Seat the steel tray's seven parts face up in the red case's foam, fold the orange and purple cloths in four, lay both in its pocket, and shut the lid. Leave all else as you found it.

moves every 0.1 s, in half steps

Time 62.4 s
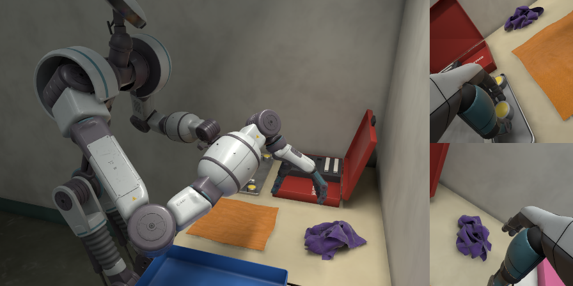C522 R564646505500600500594500467119t521486652i530630654m506630655e460637442 L518691607503600499405503532035t521471653i530414655m506417655e409648696

Lt500489498i500507499
Lt501489498i499508499m500503499
Lt501488498i499509498m500504499
Lt502487498i499510498
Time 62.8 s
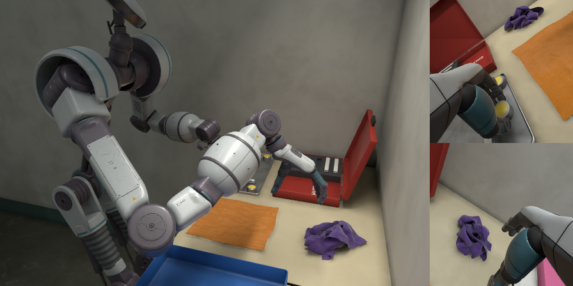C522 R564646505500600500594500467119t521486652i530630654m506630655e460637442 L518691607503600499405503532034t521470653i530414655m505417654e409648696

Lt502487497
Lt502486497
Li500510498
Lt501486497
Li500511497m501504498
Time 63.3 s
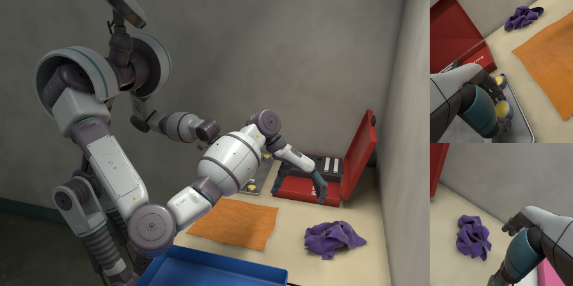C522 R564646505500600500594500467119t521486652i530630654m506630655e460637442 L518691607503600499405503532033t521470653i530414655m505418654e409648696

L500496500t501485496
L500488500t502484496i499512497
L502474499
L502458499t502483496
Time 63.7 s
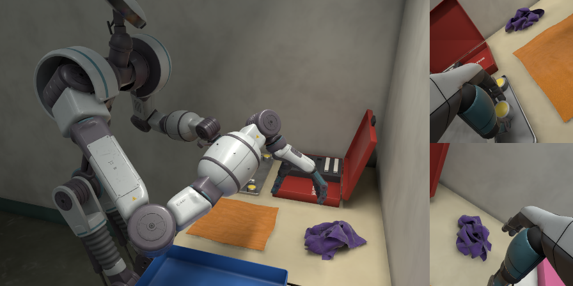C522 R564646505500600500594500467119t521486652i530630654m506630655e460637442 L518688607503600499405503532033t521470653i530415655m506418654e410647697

L507452502i500512497
L514458506m500505499
L529470512t502481496i500513497
L546478521
